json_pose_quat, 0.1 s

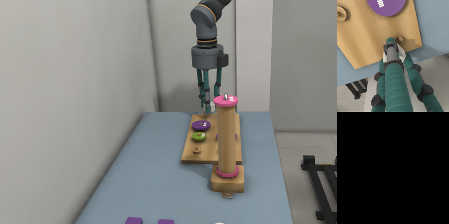R 646 -267 54, 1 0 -100, 90 43 1, 34. Base. Camera 529 752 476, 23 -89 -39, -97 -21 -9
{"arm": {"position": [0.646, -0.267, 0.054], "rotation": [0.006, 0.532, 0.847, 0.001], "gripper": 0.034}, "base": [0.000, 0.000, 0.000]}

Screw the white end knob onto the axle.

{"arm": {"position": [0.640, -0.244, 0.090], "rotation": [0.003, 0.524, 0.852, 0.001], "gripper": 0.030}}
